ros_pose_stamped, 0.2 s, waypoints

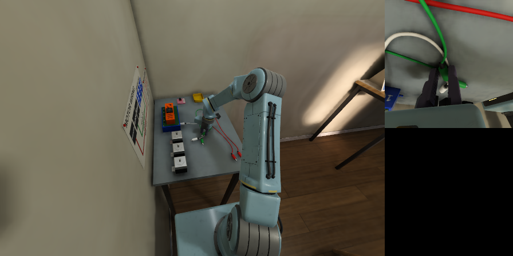R 575 -8 18, -10 11 -99, -71 -71 0, 20. Base. Camera 20 171 658, 68 -12 -72, -18 -98 0
pose: {position: {x: 0.5746, y: -0.0084, z: 0.0181}, orientation: {x: -0.921, y: 0.382, z: 0.067, w: 0.030}}
gripper: {position: 0.0196}
base: {forward: 0.0000, left: 0.0000, turn_left: 0.000}

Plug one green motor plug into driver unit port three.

pose: {position: {x: 0.5753, y: -0.0071, z: 0.0181}, orientation: {x: -0.922, y: 0.381, z: 0.063, w: 0.031}}
